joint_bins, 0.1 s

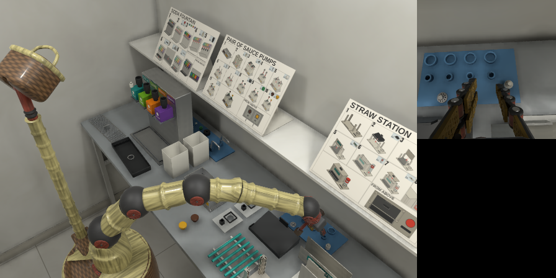R joints 38 40 23 47 22 49 -49, 768 -470 108, 46 0 -89, -1 -100 -1, 35. Torso joints 155. Base. Camera -139 -897 1398, 46 60 -65, 78 -62 -2

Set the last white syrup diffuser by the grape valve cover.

130 142 120 116 126 136 129 67 128 128 128 128
